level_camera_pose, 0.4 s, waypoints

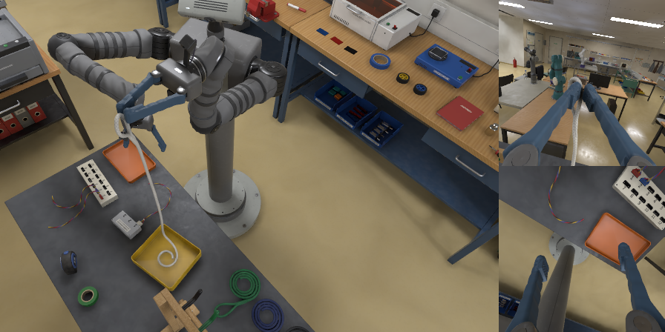R -328 1067 829, 0 100 0, -100 0 9, 124. L -209 523 487, -63 -6 -77, -77 -1 63, 5. Camera 1281, 5 82 57, 100 -6 0
R418767457500600500400500509124 L448631372437494423423499563005

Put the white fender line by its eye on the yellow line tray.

L447670371443508418418499557000
